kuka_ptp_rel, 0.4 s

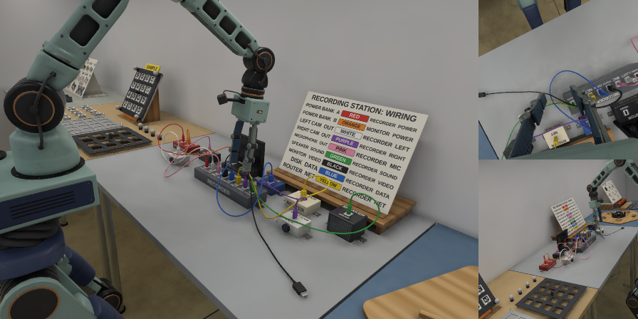R joints 17 34 0 95 -1 60 -8, 483 -146 174, -16 3 -99, 16 99 1, 60. Torso joints 370. Base. Camera -103 -822 533, 61 70 -37, 76 -64 3

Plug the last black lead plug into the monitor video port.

PTP_REL {A1 2.27, A2 8.03, A3 -0.03, A4 -9.91, A5 -11.34, A6 11.94, A7 -19.77}
